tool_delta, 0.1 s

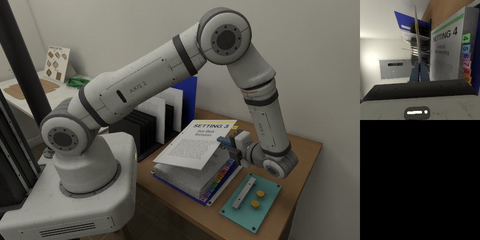R 108 465 654, -58 20 79, 23 97 -8, 3. Base. Camera 609, -4 49 87, 100 8 0

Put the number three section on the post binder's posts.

R496524509504510511497 B500500500
